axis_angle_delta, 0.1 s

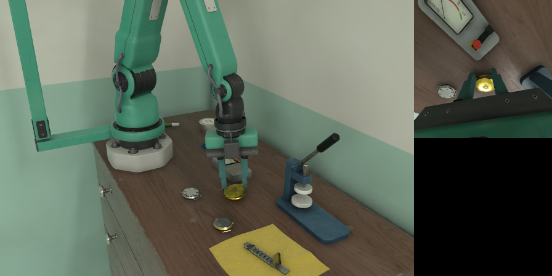R 265 138 23, 9 5 -100, 50 86 8, 35. Camera 912 -258 465, -82 41 -40, 45 89 0

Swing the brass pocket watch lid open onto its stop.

position: 0.0 0.1 -0.8; rotation: 0.71 -0.71 0.06 0.8; gripper: 3.5
